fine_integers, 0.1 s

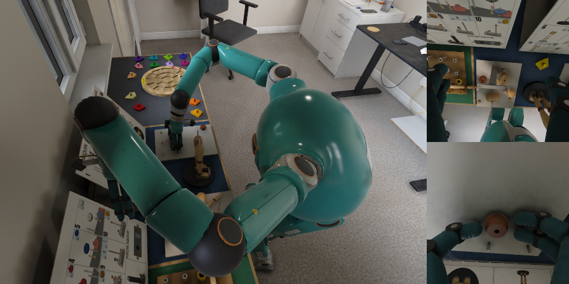R 510 -82 13, 18 10 -98, -49 87 0, 37, tips 0 -28 130, 12 27 131, -12 27 131. L 499 322 289, 0 0 -100, 36 -93 0, 126, tips 0 75 145, 12 -74 147, -12 -74 147. Base. Camera 258 621 822, 7 -68 -73, -99 -14 4
51027,-8199,1265,-7468,28413,762,3749,0,-2762,12969,1152,2687,13079,-1151,2708,13118,49932,32192,28899,-30870,-5699,-27,12610,0,7514,14545,1152,-7405,14655,-1152,-7405,14655,0,0,0

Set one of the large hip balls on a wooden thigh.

51030,-8204,1278,-7468,28412,759,2723,0,-2234,12967,1151,2248,13081,-1152,2108,13118,49933,32196,28896,-30870,-5701,-27,12610,0,7514,14544,1152,-7405,14655,-1152,-7405,14655,-25,12,0
